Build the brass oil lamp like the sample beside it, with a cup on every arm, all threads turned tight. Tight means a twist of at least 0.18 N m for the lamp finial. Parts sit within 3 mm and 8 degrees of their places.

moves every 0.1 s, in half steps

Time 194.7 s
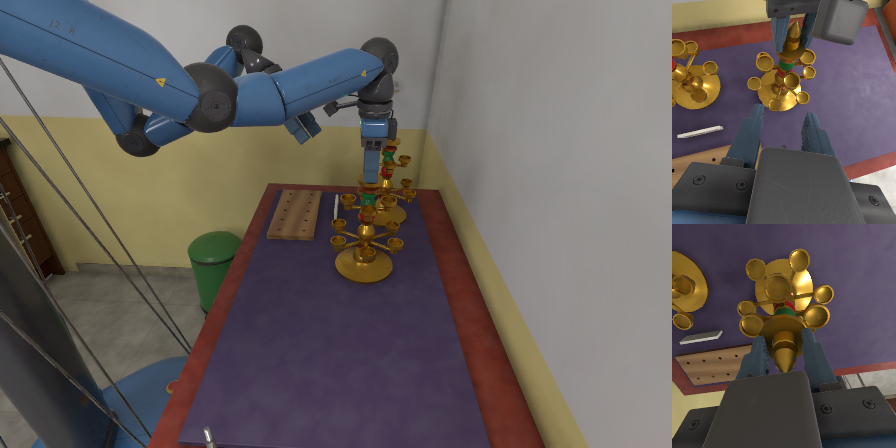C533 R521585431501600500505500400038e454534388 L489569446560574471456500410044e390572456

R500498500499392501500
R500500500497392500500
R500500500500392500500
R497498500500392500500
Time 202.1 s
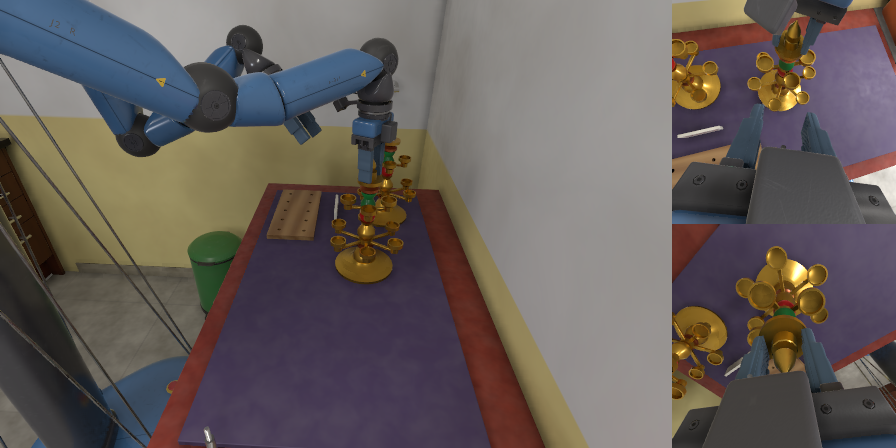C533 R521585431501600500456500410038e454534388 L489569446560574471456500410044e390572456

R499500499500394500500
R499498499500394500500
R500500500499392501500
R500500500499392501500
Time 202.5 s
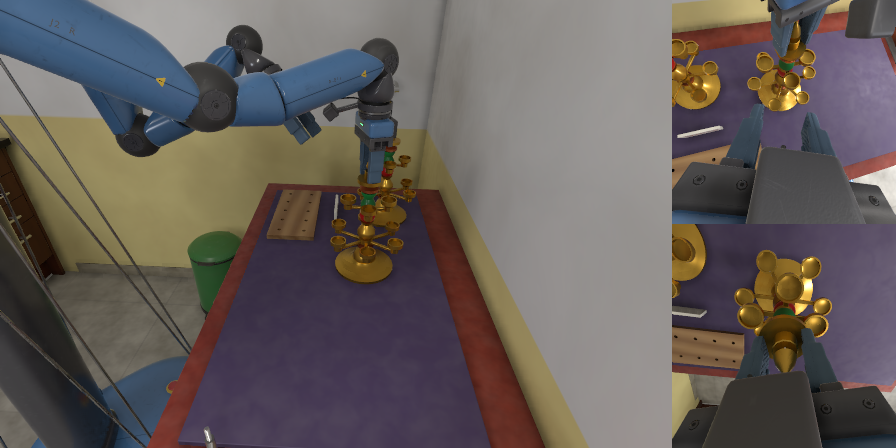C533 R521585431500600500536500407038e454534388 L489569446560574471456500410044e390572456

R500498500500392500500
R500498500500392500500
R500500500500392500500
R500500500500392500500
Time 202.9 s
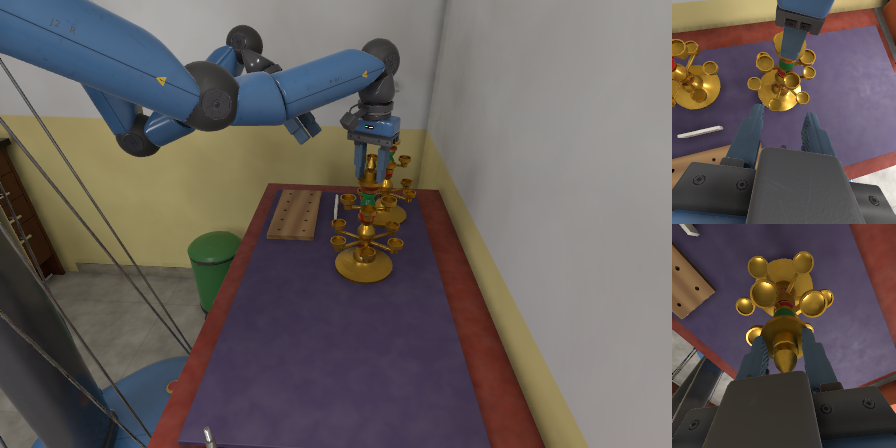C533 R521585431500600500593500463038e454534388 L489569446560574471456500410044e390572456

R499498499499392499500
R500498500499394499500
R499500501500394500500
R499500501500392500500
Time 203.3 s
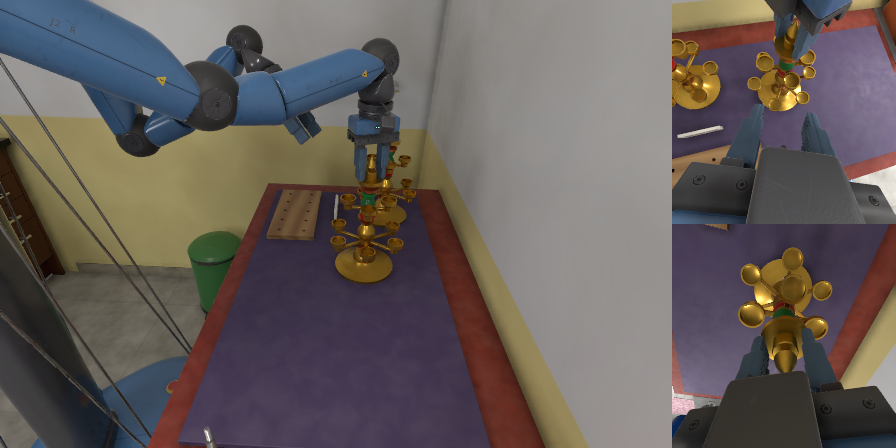C533 R521585431500600500591500543038e454534388 L489569446560574471456500410044e390572456

R499498499500392500500
R499498499500392500500
R500500500500392500500
R500500500500392500500
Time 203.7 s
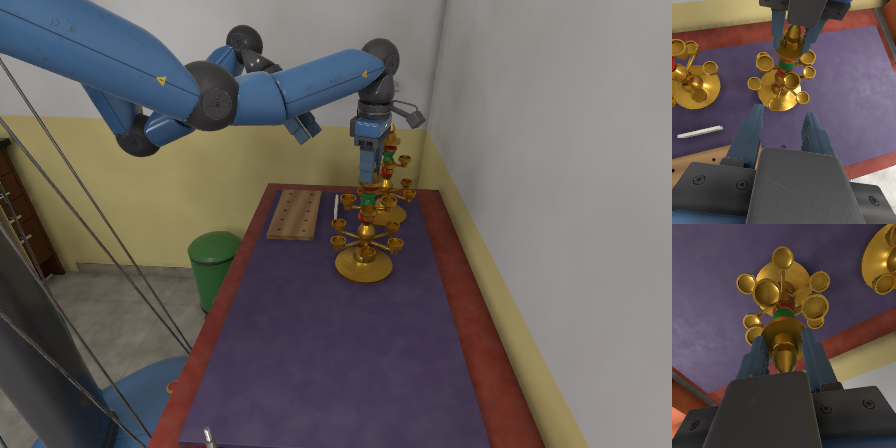C533 R521585431500600500540500592038e454534388 L489569446560574471456500410044e390572456

R500498500499394499500
R500498500499400499500
R500500500500438500500
R500500500500480500500
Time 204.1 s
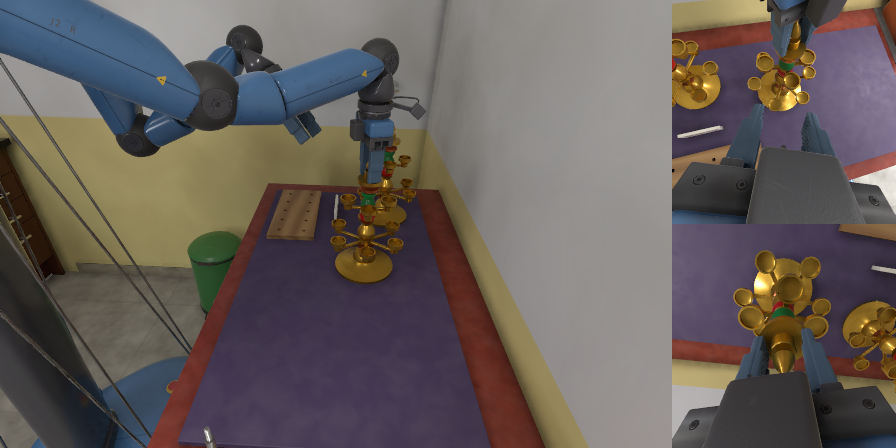C533 R521585431500600500473500596038e454534388 L489569446560574471456500410044e390572456

hold
R499498499500500500462
hold
R500500500
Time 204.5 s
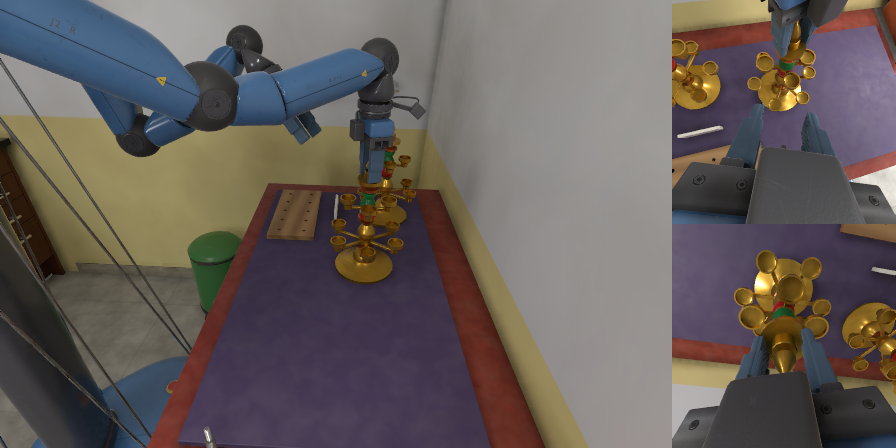C533 R521585430500600500472501596038e454534388 L489569446560574471456500410044e390572456

hold
hold
hold
R499498501500506500500
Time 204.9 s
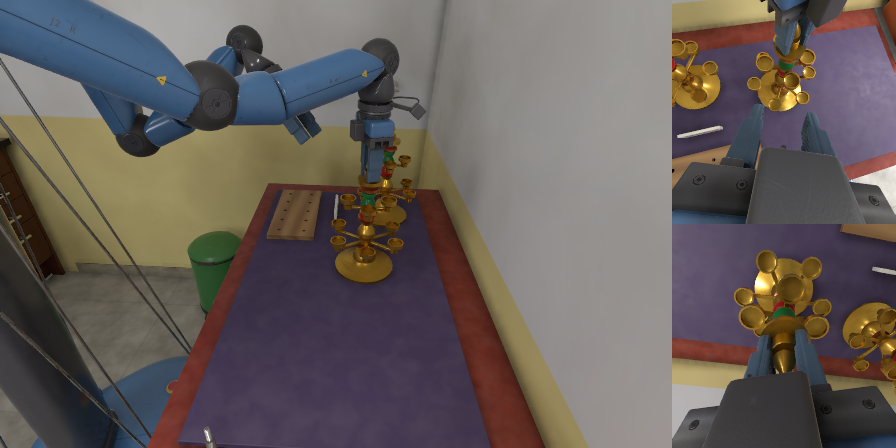C533 R521585430500600499473501596026e454534388 L489569446560574471456500410044e390572456

R499498501500542500500
R499498501500582500500
R499500501500600500500
R500500500500602500500
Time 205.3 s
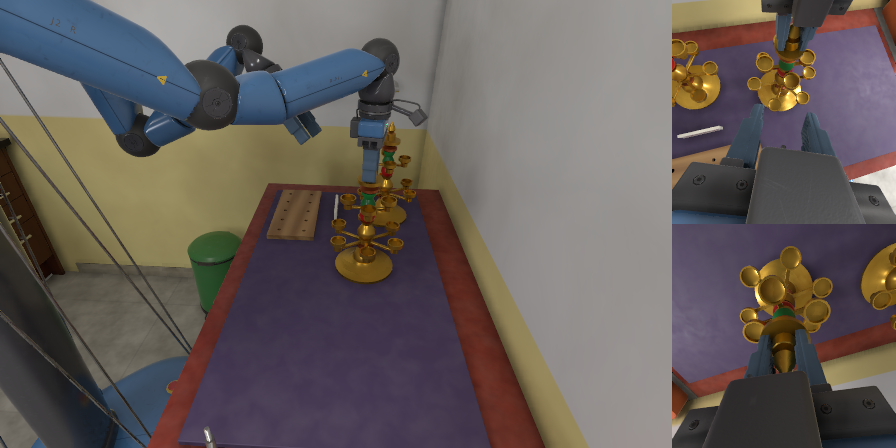C533 R521585430500600499533501594026e454533388 L489569446560574471456500410044e390572456

R500500500501602499500
R500500500501602499500
R499500501501602499500
R499500501501602499500
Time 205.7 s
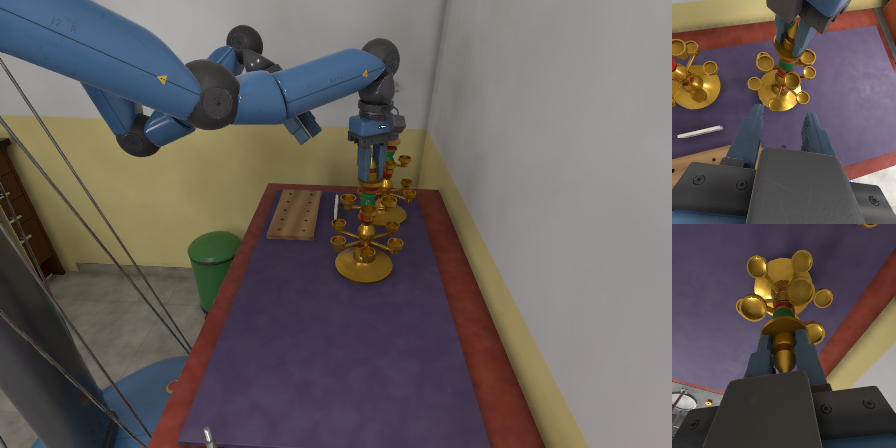C533 R521585431500600499590500544026e454533388 L490569446560574471456500410044e390572456

R497500500501602499500
R499500499501602499500
R499500499501604499500
R497500500501602499500
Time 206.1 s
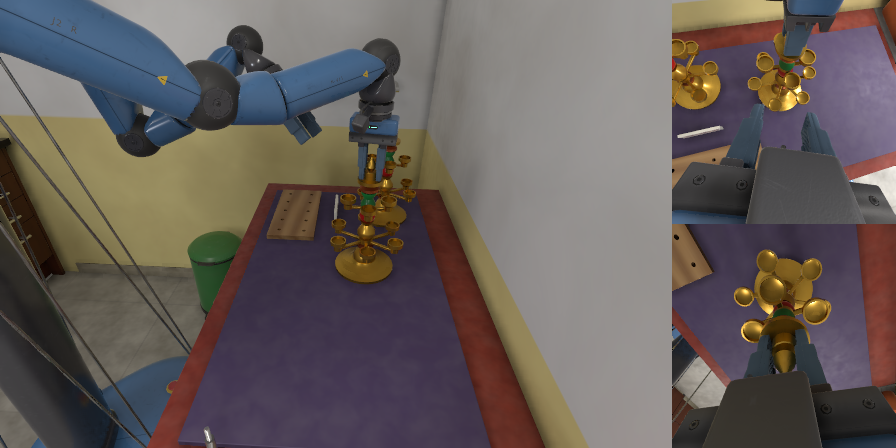C533 R522585431500600500595500467026e454533388 L490569446560574471456500410044e390572456

R497500500501602499500
R497500500501602499500
R497500500499602499500
R497500500500604500500
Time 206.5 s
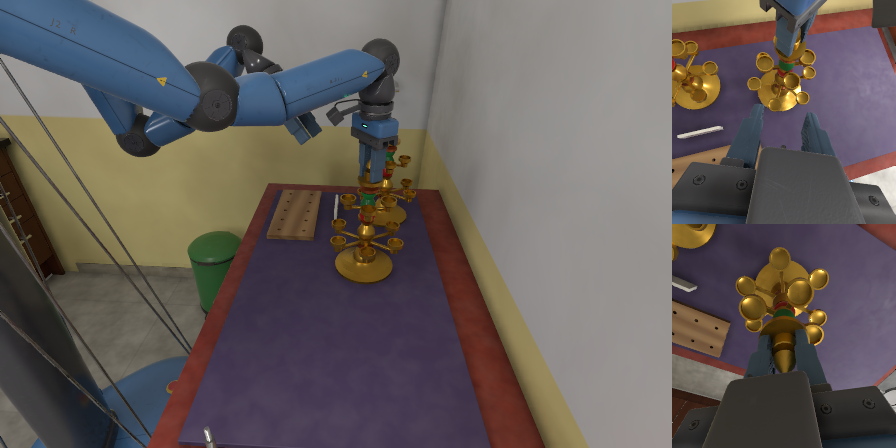C533 R522585431501600500545500411026e454534388 L490569446560575471456500410044e390572456

R497500500500604500500
R497500500500604500500
R497500500500606500500
R499500501500606500500
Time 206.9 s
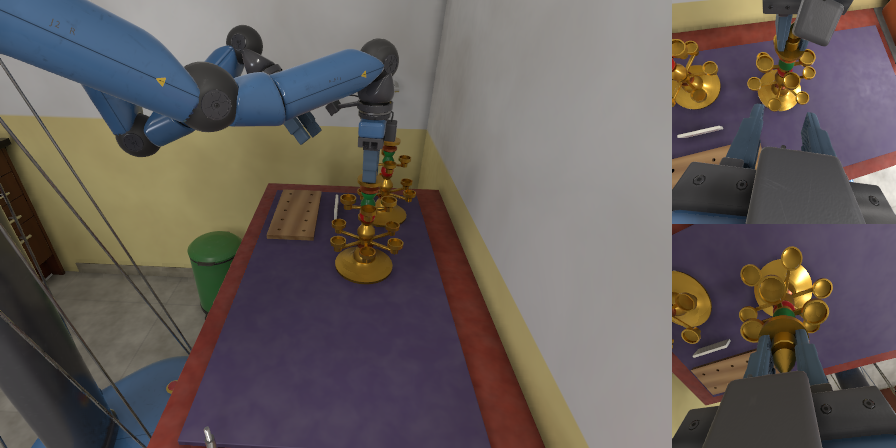C533 R521586431501600500469500405027e454534388 L489569446560574471456500410044e390572456

R500500500500606500500
R500500500501598499500
R500500500500560500500
R499500499500524500500
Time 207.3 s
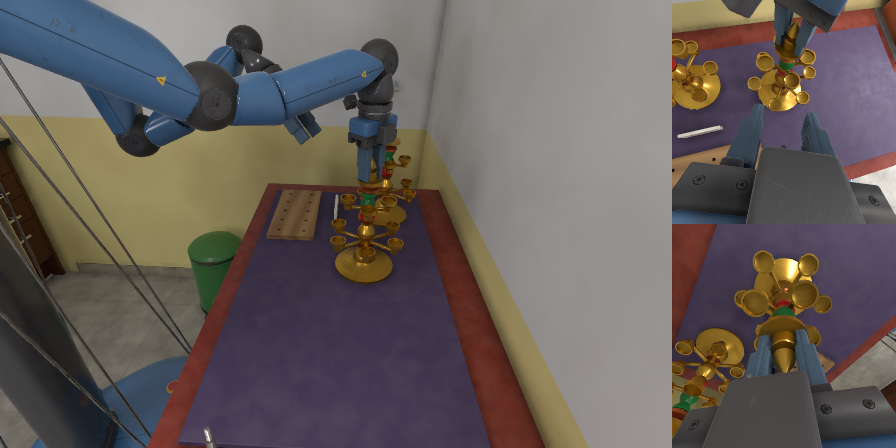C533 R521586431501600500424500435026e454534388 L489569446560574471456500410044e390572456

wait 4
R500498497500500500518
hold
hold
hold
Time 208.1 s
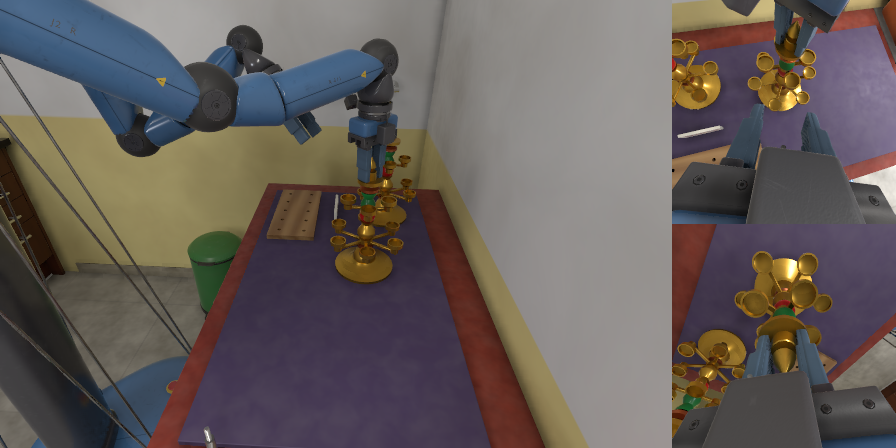C533 R521586431501600500423500436035e454534388 L489569446560574471456500410044e390572456

R500500500
hold
R499486501
R499464501
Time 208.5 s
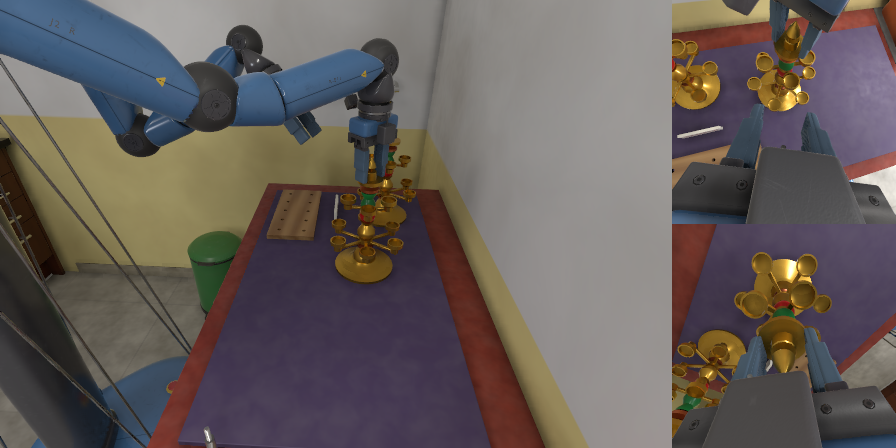C533 R521585430501600500423500436044e454534388 L489569446560574471456500410044e390572456

R494446497
R487438493
R480450486504498493540
R473472482508496480540
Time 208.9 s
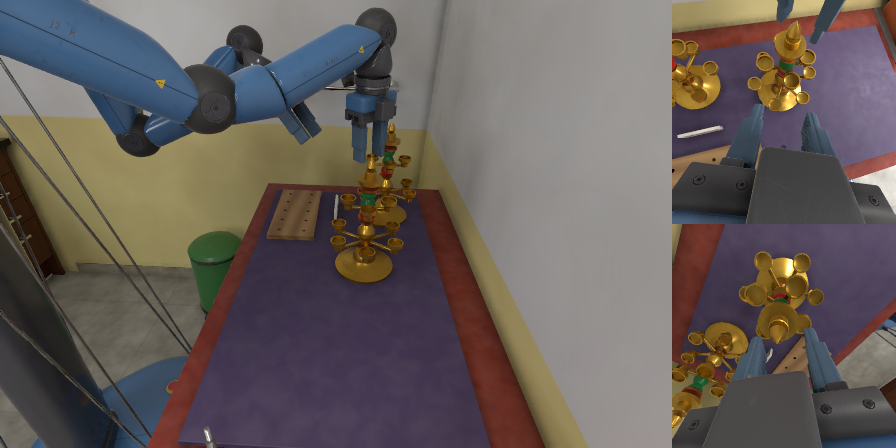C533 R519573429503600501424503436044e452536387 L489569446560574471456500410044e390572456

R466488477513494473540
R463494477516492470540
R462496476516492467540
R462496476516492467500
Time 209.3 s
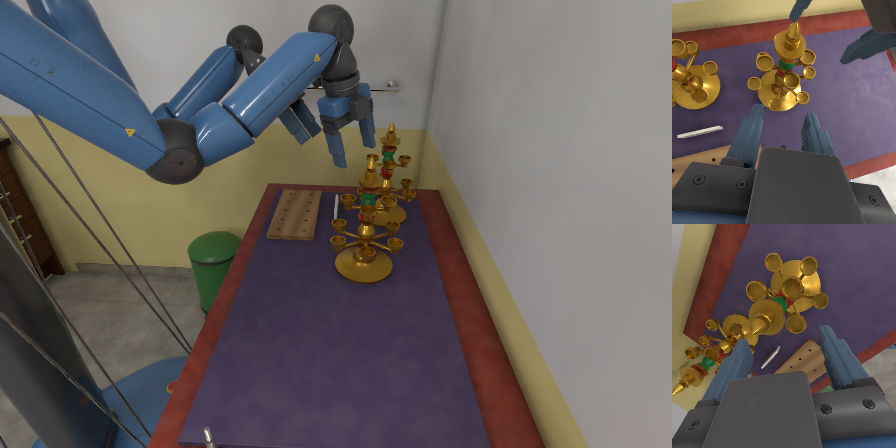C533 R511571424526596513430527434082e438554379 L489569446560574471456500410044e390572456

R463496477516490470500
R463496477516490470500
R465496476516492467500
R463494477516492467500
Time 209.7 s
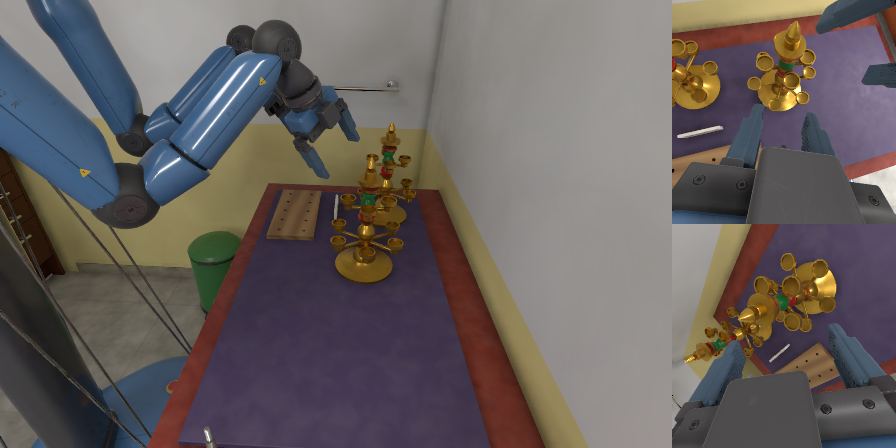C533 R503569419546585526445551434093e422567368 L489569446560574471456500410044e390572456

R466492480514492472500
R473494484510494479500
R483496489507498487500
hold
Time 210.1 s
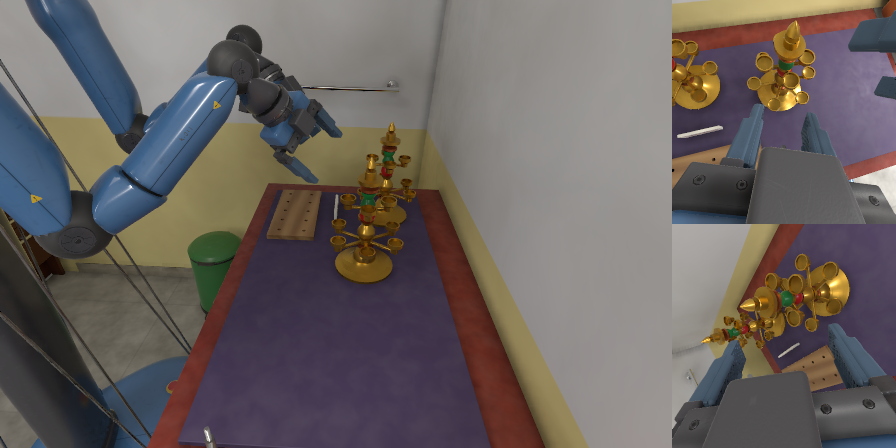C533 R497568415558574535457564436093e409572360 L489569446560574471456500410044e390572456

hold
hold
hold
hold
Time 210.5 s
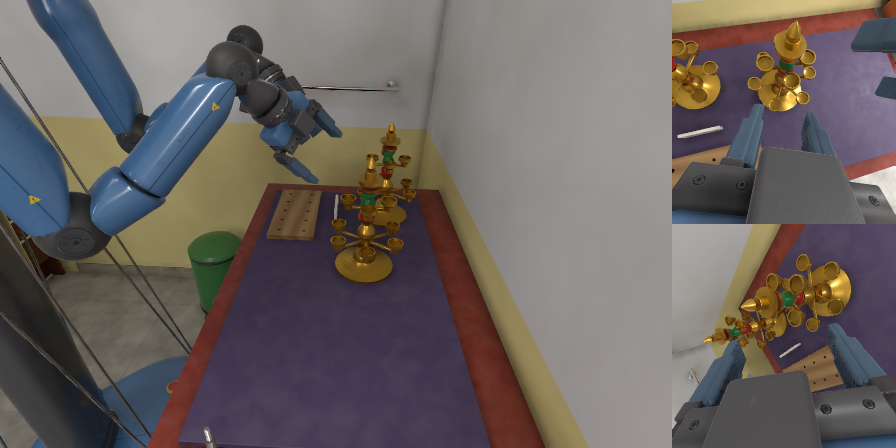C533 R497568415558573536457565437093e408572360 L490569446560574471456500410044e390572456

hold
hold
hold
hold
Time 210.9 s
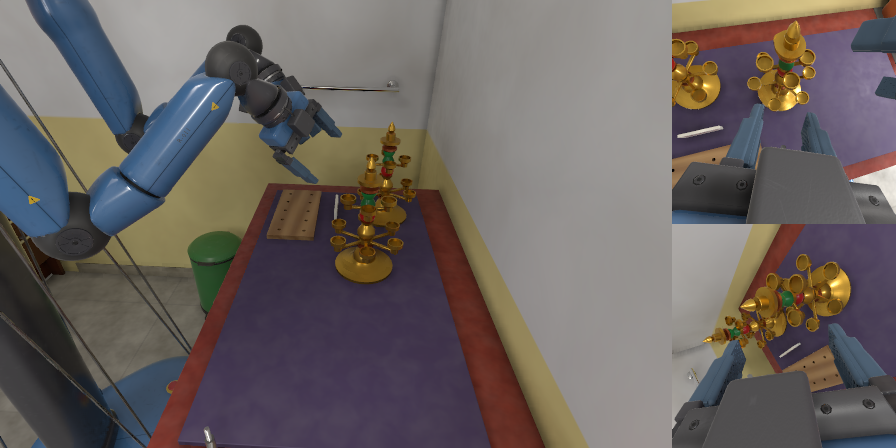C533 R497568415558573535457565437093e408572360 L489569446560574471456500410044e390572456

hold
hold
hold
hold
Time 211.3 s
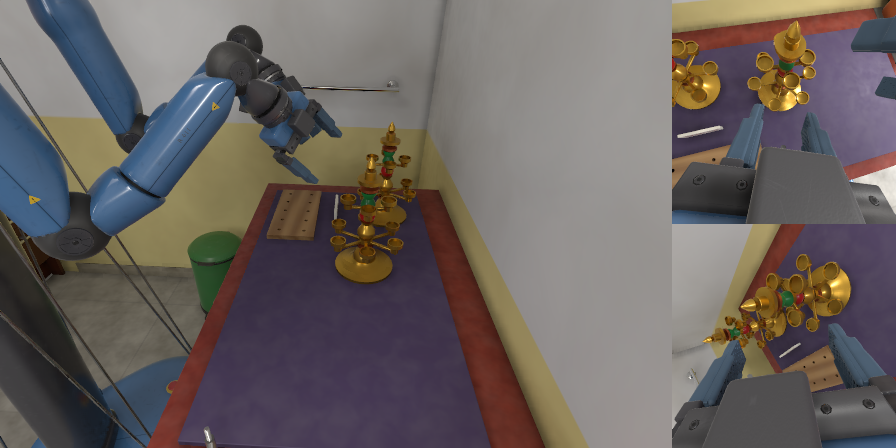C533 R497568415558573535457565437093e408572360 L489569446560574471456500410044e390572456

hold
hold
hold
hold
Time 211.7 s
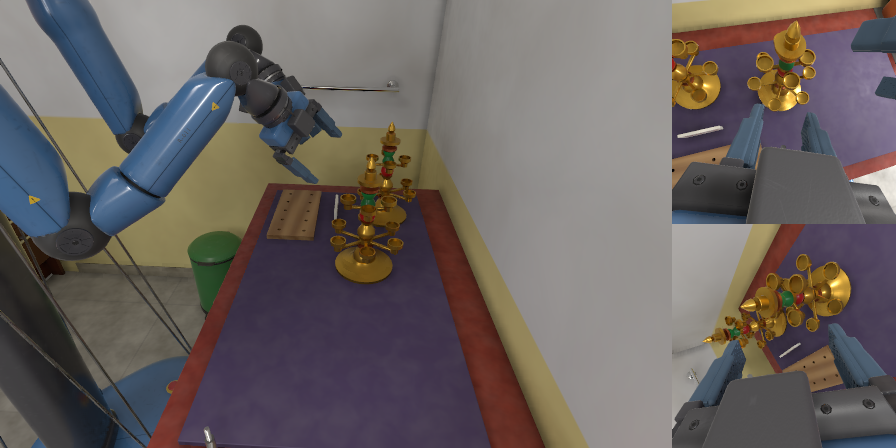C533 R497568415558573535457565437093e408572360 L489569446560574471456500410044e390572456

done
